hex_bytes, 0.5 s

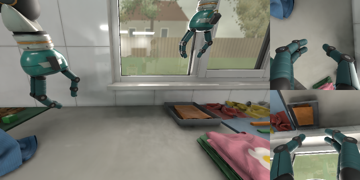R 255 -50 430, 0 96 28, -100 0 0, 50, tips 0 -34 145, 12 33 146, -12 33 147. L -229 100 278, -1 95 31, 42 -27 86, 39, tips 0 29 146, 12 -28 147, -12 -28 147. Base. Head 0 15. Camera 1083, 0 26 97, 100 0 0

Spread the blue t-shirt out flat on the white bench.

8008008008008008009B1800800800800800800800800800800800800800800800B0D800800800800800800800800800758BB17F7800800
